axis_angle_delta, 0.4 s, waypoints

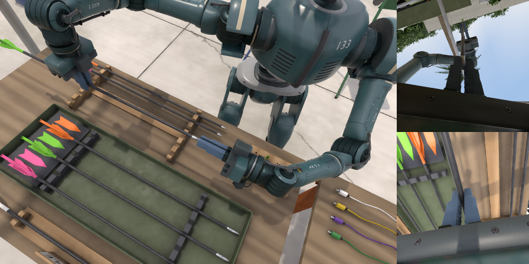R 292 -605 1018, 0 1 -100, -95 30 0, 7. L 405 -248 1022, -30 -95 0, 84 -26 48, 7. Base. Camera 664 -260 1517, -50 -1 -87, -17 98 9

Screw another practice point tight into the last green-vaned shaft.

right position: 0.0 0.0 0.0; rotation: -0.86 0.40 0.31 0.1; gripper: 0.0
left position: -0.1 -0.1 0.0; rotation: -0.30 -0.95 0.00 55.1; gripper: 0.0
base: 0.0 0.0 0.0
